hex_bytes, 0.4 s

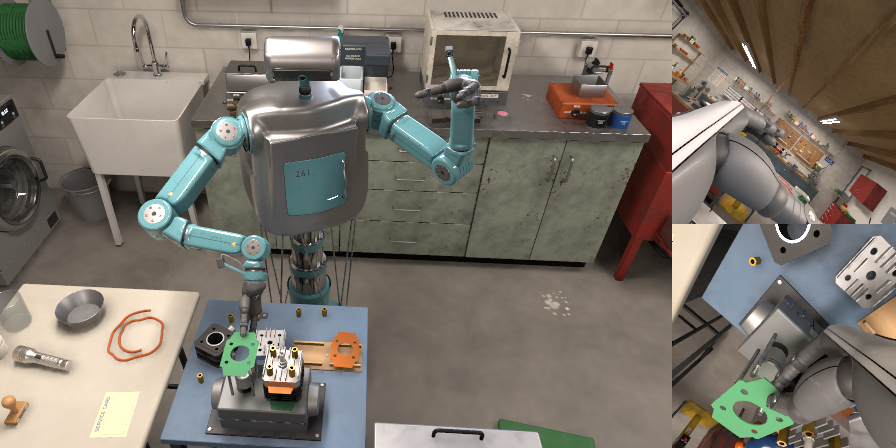R -229 1022 841, -5 13 -99, 4 99 13, 0, tips 15 40 124, 20 51 125, 4 52 125. L 222 463 1017, -80 -5 -60, -59 27 77, 96, tips 15 12 123, 21 -106 124, 4 -106 125. Base. Camera 2015, 0 62 78, 100 0 0

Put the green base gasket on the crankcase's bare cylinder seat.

81188480F8118087FAFFF800800800800800800800800800800800800800800800000800800800800800800800800800800800800
